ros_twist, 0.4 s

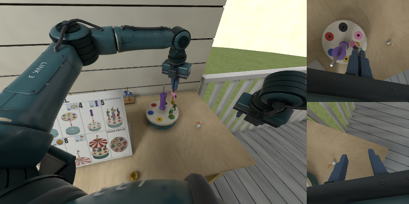R 475 -211 203, 47 -24 -85, -45 -89 0, 46. L 555 83 230, 16 -3 -99, -18 -98 0, 4. Base. Head 20 40. Camera 109 29 500, 72 26 -64, 34 -94 0

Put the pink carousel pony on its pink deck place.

right_twist: {linear: {x: 0.000, y: 0.000, z: 0.000}, angular: {x: 0.00, y: 0.00, z: 0.00}}
right_gripper: {position: 0.046}
left_twist: {linear: {x: 0.048, y: -0.022, z: -0.084}, angular: {x: -0.02, y: -0.01, z: -0.08}}
left_gripper: {position: 0.000}
cmd_vel: {linear: {x: 0.000, y: 0.000}, angular: {z: 0.000}}
head: {pan: 0.00, tilt: 0.00}
